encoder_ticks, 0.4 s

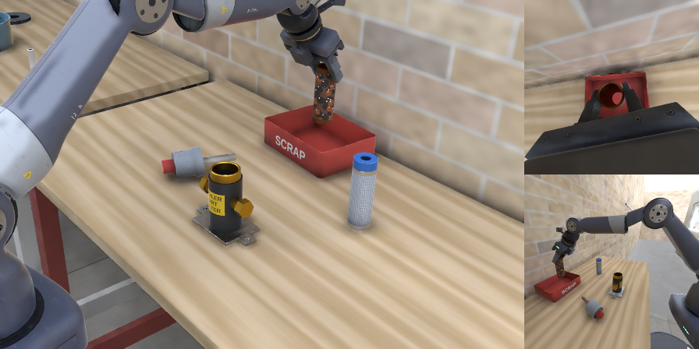R joints 8 57 37 0 49 1, 808 -107 1037, 59 -8 -80, -15 -99 -1, 41. Torso joints 490. Base. Camera -315 -719 1509, 72 49 -49, 57 -82 2
2142,2694,2471,2053,2611,2056,41,490,0,0,2048

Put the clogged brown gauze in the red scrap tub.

2142,2712,2497,2053,2567,2055,31,490,0,0,2048
